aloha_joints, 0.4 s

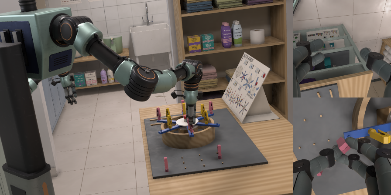R joints -6 56 96 62 -86 -27, 404 -472 160, 2 12 -99, 85 52 8, 0, tips 0 -7 143, 12 12 147, -12 -3 141. L joints -7 14 123 14 -101 -137, 417 278 175, 25 0 -97, 79 58 20, 54, tips 0 36 145, 12 -35 147, -12 -35 146. Torso joints 937. Base. Camera -915 -1379 789, 72 62 -30, 62 -78 -12
[-0.122, 0.245, 2.150, 0.236, -1.759, -2.391, 0.43, 0.000, 0.036, 0.145, 0.012, -0.035, 0.147, -0.012, -0.035, 0.146, -0.100, 0.970, 1.677, 1.083, -1.500, -0.475, 0.00, 0.000, -0.007, 0.143, 0.012, 0.012, 0.147, -0.012, -0.003, 0.141, 0.937, 0.000, 0.000, 0.000]

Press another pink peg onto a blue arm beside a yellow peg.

[-0.123, 0.245, 2.150, 0.236, -1.759, -2.391, 0.43, 0.000, 0.036, 0.145, 0.012, -0.036, 0.146, -0.012, -0.036, 0.146, 0.271, 0.791, 1.315, 0.977, -1.515, 0.059, 0.00, 0.000, 0.018, 0.128, 0.012, -0.016, 0.132, -0.012, -0.016, 0.134, 0.937, 0.000, 0.000, 0.000]
